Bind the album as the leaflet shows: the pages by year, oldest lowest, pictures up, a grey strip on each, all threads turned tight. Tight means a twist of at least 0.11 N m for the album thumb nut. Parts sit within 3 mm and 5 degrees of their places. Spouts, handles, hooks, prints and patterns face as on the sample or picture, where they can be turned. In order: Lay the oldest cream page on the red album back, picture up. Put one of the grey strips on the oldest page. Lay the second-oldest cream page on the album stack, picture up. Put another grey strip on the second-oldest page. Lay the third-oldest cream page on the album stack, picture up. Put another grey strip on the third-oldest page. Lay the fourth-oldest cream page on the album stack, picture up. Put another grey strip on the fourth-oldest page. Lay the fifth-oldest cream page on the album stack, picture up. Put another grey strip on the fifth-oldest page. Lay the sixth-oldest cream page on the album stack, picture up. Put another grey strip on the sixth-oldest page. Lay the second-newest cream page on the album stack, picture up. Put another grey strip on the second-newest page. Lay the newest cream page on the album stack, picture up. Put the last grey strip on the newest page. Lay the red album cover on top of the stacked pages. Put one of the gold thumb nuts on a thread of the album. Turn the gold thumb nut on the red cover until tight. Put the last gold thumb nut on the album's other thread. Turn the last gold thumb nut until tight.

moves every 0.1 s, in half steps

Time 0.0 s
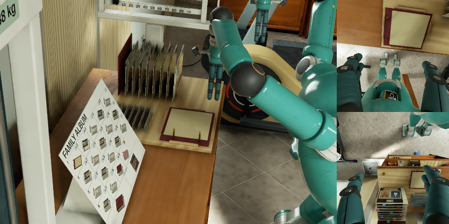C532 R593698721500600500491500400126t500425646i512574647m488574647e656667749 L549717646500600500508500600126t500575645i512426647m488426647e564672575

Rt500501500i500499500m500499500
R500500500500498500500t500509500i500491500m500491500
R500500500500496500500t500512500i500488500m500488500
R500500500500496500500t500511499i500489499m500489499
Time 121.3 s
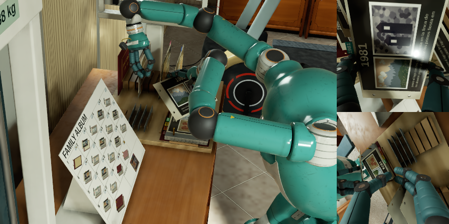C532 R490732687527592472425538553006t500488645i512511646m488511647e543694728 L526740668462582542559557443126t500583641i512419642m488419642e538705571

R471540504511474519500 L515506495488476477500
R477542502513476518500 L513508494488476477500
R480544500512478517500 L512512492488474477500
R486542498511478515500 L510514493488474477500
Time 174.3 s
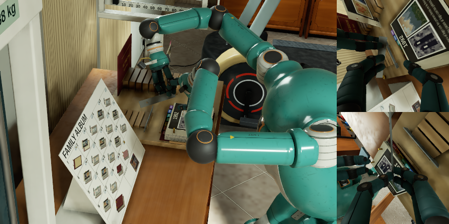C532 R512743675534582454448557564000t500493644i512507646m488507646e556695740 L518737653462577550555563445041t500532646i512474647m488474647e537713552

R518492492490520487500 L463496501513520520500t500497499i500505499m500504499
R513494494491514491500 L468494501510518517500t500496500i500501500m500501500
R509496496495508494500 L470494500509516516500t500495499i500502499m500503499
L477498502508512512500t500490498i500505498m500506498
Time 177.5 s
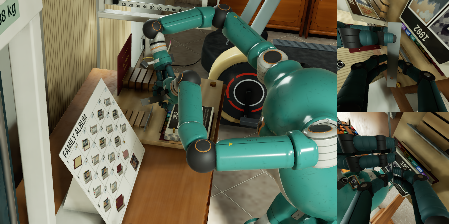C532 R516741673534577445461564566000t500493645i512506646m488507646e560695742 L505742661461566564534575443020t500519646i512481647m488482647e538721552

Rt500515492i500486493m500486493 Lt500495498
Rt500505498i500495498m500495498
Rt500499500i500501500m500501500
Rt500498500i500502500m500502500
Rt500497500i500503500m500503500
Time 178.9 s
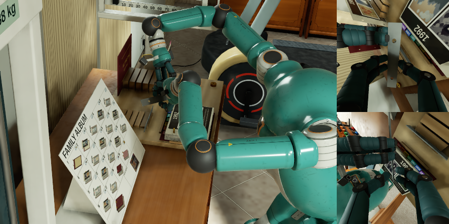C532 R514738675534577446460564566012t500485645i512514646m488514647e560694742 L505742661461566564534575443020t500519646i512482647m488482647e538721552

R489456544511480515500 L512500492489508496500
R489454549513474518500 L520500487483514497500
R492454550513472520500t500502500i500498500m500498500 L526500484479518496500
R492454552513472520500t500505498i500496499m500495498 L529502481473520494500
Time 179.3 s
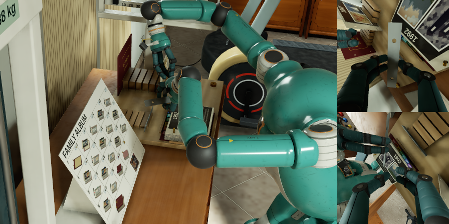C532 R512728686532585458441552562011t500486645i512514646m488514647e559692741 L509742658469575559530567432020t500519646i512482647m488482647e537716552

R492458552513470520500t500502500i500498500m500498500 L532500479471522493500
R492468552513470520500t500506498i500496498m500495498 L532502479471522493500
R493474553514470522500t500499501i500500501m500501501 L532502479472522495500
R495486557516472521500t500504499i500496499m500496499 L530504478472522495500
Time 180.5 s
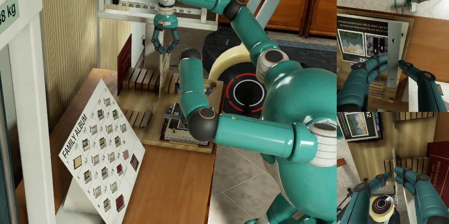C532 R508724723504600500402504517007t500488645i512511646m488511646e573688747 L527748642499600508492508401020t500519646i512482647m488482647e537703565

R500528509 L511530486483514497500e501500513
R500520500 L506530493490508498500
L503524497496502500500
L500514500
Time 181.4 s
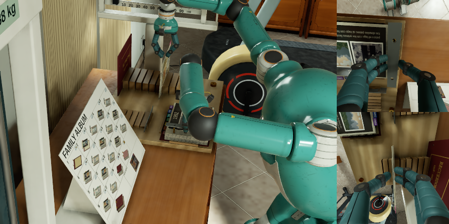C532 R508728724503600501401502515007t500488645i512511646m488511646e574689747 L529755640501600500486500401020t500519645i512482647m488482647e537704567

R500520500 L499508498510500498500
R500526500 L499510498
R498526501 L500508500
R498524501 L501508502
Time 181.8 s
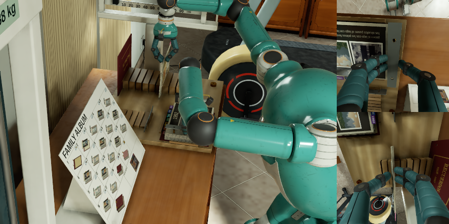C532 R508733724503600501401503515007t500488645i512511646m488511646e575689748 L528757640502600504486504401020t500519645i512482647m488482647e537706564

R500520500501498502500 L503508501
L500508500
R500502500t500503500i500497500m500496500 L500508500
Rt500504500i500496500m500495500 L500508500
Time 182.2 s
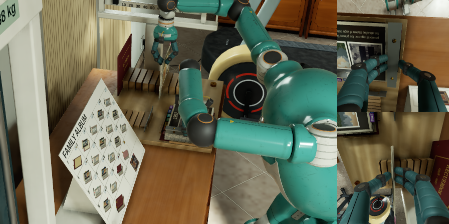C532 R508735724502600501401502514006t500488645i512511646m488511647e576689748 L529759640502600504486504401020t500519645i512482647m488482647e537707564

Rt500504500i500496500m500495500 L500506500
Rt500499500i500495500m500498500 L500504500
Rt500507496i500495497m500494497
Rt500516492i500489494m500488494
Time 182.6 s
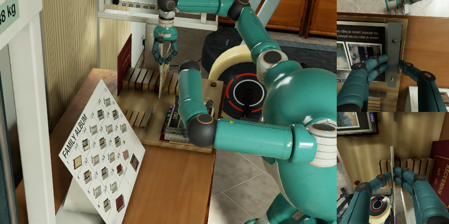C532 R508735724502600501401502514000t500490645i512507646m488507646e576689748 L529760640502600504486504401020t500519646i512482647m488482647e537708564

Rt500523487i500485491m500483491
Rt500521488m500484492
Ri500485493
R500500500t500520489 Lt500496499i500504499m500503499
Lt500499500i500501500m500501500
R500498500 L500498500t500501500i500499500m500499500
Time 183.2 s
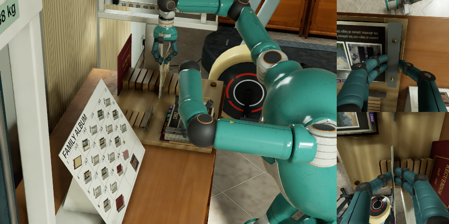C532 R508735724502600501401502514000t500492644i512507646m488507646e576689748 L529760640502600504486504401021t500520646i512482647m488482647e537708564

R500480500 Lt500502500i500498500m500498500
R502460499 L500494500t500499500i500499500m500499500
R500444496 L500478500t500501500i500499500m500499500
R501438487500502500500 L501460502503500501500t500505500i500494500m500494500
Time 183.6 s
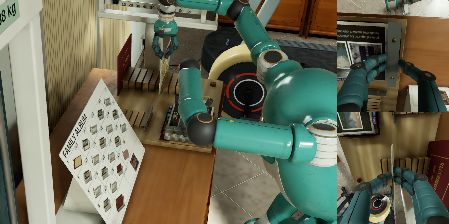C532 R508728723502600501401502514000t500492644i512507646m488507646e575689747 L529757640502600504486504401023t500521646i512480647m488480647e537707564

R497452455499506498500e469492485 L503452507507496501500t500514500i500486500m500486500
R495470419499508498500 L506454513512490503500t500521500i500479500m500479500
R491484397500510500500 L506462517517486503500t500525500i500475500m500474500
R491496392500512500500 L506472519520484504500t500527499i500473499m500473499
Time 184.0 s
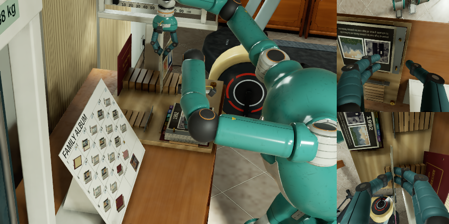C532 R507720708502600501402502520000t500492644i512507646m488507646e566687743 L530748643499599513492512401064t500541646i512460647m488460647e537703563

R492496390499512498500 L506476519520484504500t500527499i500473499m500472499
R494496393497512497500 L506476519521486504500t500525499i500472498m500474499
R495498410491520491500 L506478519521486504500t500527493i500473493m500473493
R499502435488526483500 L506478519520484504500t500524489i500475489m500476489
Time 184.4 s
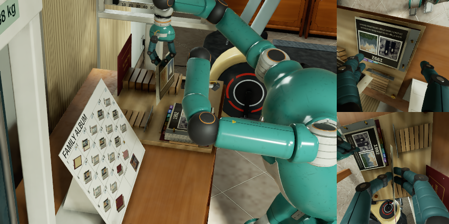C532 R505720686505600498405505531000t500492644i512507646m488507646e553688735 L531742648494596527502527404126t500575644i512426645m488426645e537703559

R502504464485528481500 L505480520519484503500t500514492
R504506485484526479500 L503482523519486503500t500508495e500496491
R506506495483526477500e504504505 L503484521520484504500t500504497
R505506498484528479500e508502507 L503484521520484504500
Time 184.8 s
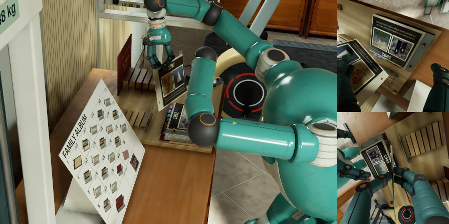C532 R506721680519597485415524548000t500492644i512507646m488507646e550689733 L531738652487591539512541410126t500590636i512410636m488410636e537703557

R505506498484528479500 L500484520520486504500
R505508496484526479500 L500486520520486504500
R506508495484526479500 L498490521520484504500
R506506495482526480500 L496490521521484504500
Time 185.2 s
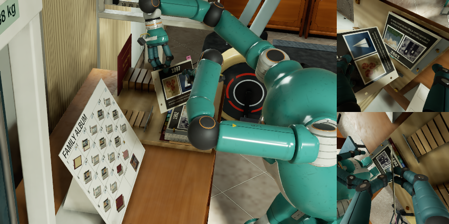C532 R508722679528591468432542560000t500492644i512507646m488507646e552690735 L531735657479584550521554418126t500591634i512410636m488410636e537704556

R507506497484526479500 L496492521520484504500
R507506497484526479500 L496494520520484504500
R505504496485524481500 L496494520520486504500
R505504498488520483500 L496494520520486504500
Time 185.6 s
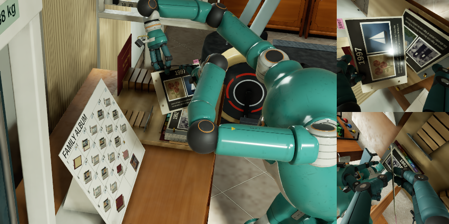C532 R509723678533581452452559565000t500492644i512507646m488507646e555692738 L530733662470575559528566430126t500591634i512410636m488410636e537708556

R504504498491514489500 L495494522520486504500
R502502499494510492500 L496496520520486504500
L496496515515488504500
L498498510510492502500
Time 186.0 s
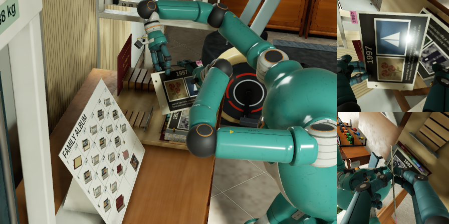C532 R510724677534577445461564566000t500492644i512507646m488507646e556693739 L529732666462566565531575442126t500591634i512410636m488410636e537712557

R502500499 L500500504504496500500
Rm500483491 L499500503
hold
hold
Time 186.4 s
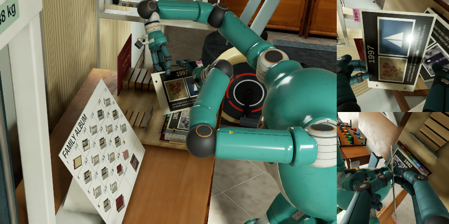C532 R510724677534577446461564566000t500492644i512507646m488507646e556693739 L528732667460564565533577445126t500591634i512410636m488410636e537712558

hold
L494508507496502502500
L489516514492502501500
L487520519491502500500
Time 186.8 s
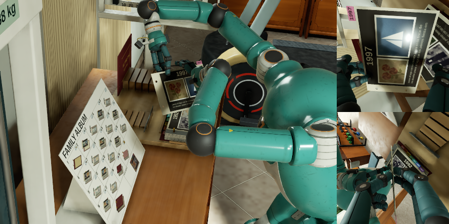C532 R510724677534577446461564566000t500492644i512507646m488507646e556693739 L527734669460566564532575442126t500591634i512410636m488410636e537712559

L487522521
L490520517498502501500
L491514510
L496506506
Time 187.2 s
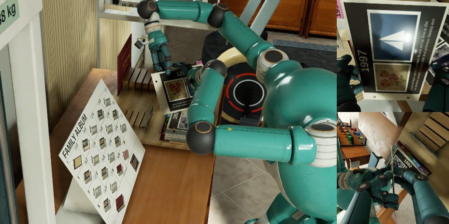C532 R510724677534577446461564566000t500492644i512507646m488507646e556693739 L525738672461567563531574440126t500591634i512410636m488410636e537713563

L499502503
hold
Lt500497503i500505504m500503503
Lt500489508i500513509m500511508
Lt500488508i500513508m500512508
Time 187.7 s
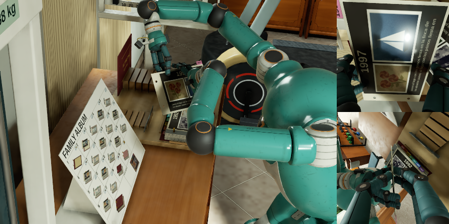C532 R510724677534577446461564566000t500492644i512507646m488507646e556693739 L525738672461567563531574440126t500588638i512414640m488413639e537713563

Lt500497502i500504502m500503502
Lt500495502i500505502m500503501
Lt500488505i500509504m500507503
Lt500485506i500512505m500511504
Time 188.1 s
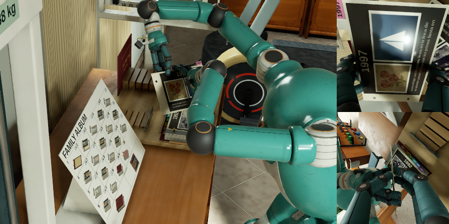C532 R510724677534577446461564566000t500492644i512507646m488507646e556693739 L525738672461567563531574440126t500584640i512417642m488417641e537713563

Li500512505
Lt500486506i500514506m500512505
Lm500511505
hold
Rt500515493i500488495m500486493 Lt500485506
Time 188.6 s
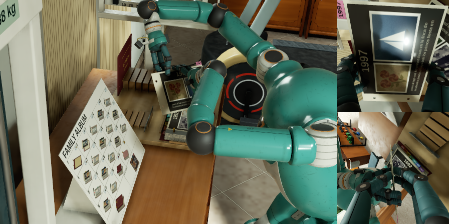C532 R510724677534577446461564566000t500492644i512507646m488507646e556693739 L525738672461567563531574440126t500583640i512418642m488418642e537713563

Rt500505498i500496498m500495498
Rt500499500i500501500m500501500
Rt500498500i500502500m500502500
Rt500497500i500503500m500503500
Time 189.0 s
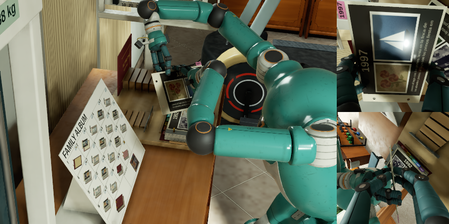C532 R510724677534577446461564566003t500490645i512508646m488509647e556693739 L525738672461567563531574440126t500583640i512418642m488418642e537713563

Ri500503500
hold
hold
R498498501t500497500i500504500m500505500
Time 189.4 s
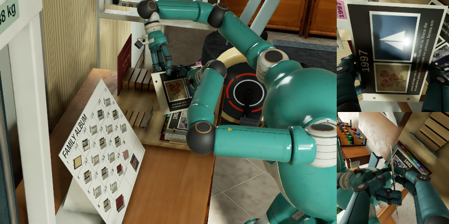C532 R510724677534577446461564566007t500488645i512511646m488511647e556693739 L525738672461567563531574440126t500583640i512418642m488418642e537713563

R493488510t500495501i500505501
R487474521i500505501m500505500
R478466529501498502500
R471468533502492505500i500502500 L500500500499500498500
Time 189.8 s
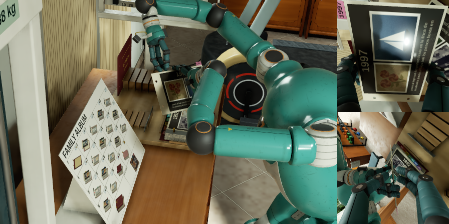C532 R507719681534577446460564566016t500483646i512516647m488516647e555692738 L525738672461567563531574440126t500583640i512418642m488418642e537713563

R469496523508484512500t500499500 L502502499498496495500
R470526511512478517500t500505500i500495500m500496500 L505502498494490492500
R469540505513474520500m500495500 L507504497492484488500
R469542505513472520500i500495500m500495500e481502482 L510504498491480484500
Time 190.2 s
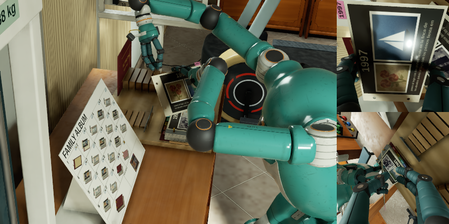C532 R500722685533584457444554563011t500486646i512513647m488514647e549693734 L525739672461572558539570440126t500583640i512418642m488418642e537712566

R469542505514472522500t500504499i500497499m500497499 L514506496488478479500
R471540504512474521500t500501500i500499500m500498500 L514506496488476477500
R471542504513474520500 L514506496486474478500
R473542503513474520500 L514506496486474478500
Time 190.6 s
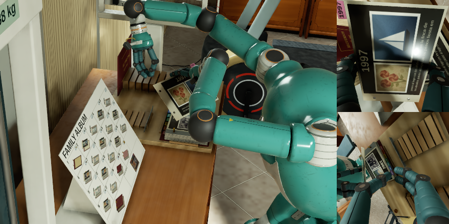C532 R494732686527592472425539553006t500489645i512511647m488511647e545694730 L529740670464582544560556443126t500583640i512418642m488418642e538709573

R479544503513474520500 L513508494488474477500
R488544499513474518500 L510510493488474477500e507486530
R498542496510478517500 L508512494487476480500
R506540495509480516500 L508514494487476480500
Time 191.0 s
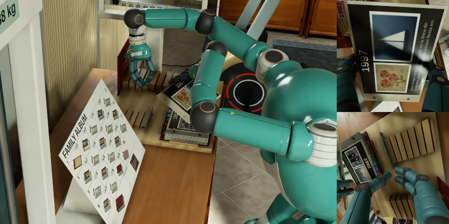C532 R491741687518597485411523540006t500488646i512511647m488511647e545696731 L531743669471591529579540452126t500583641i512418642m488418642e540706580

R513540494510480513500 L506516493486476478500
R516540493510482513500 L503518492486474478500
R518540492508484512500e515498513 L503520492488474477500
R520538491508484512500 L502522490488476477500
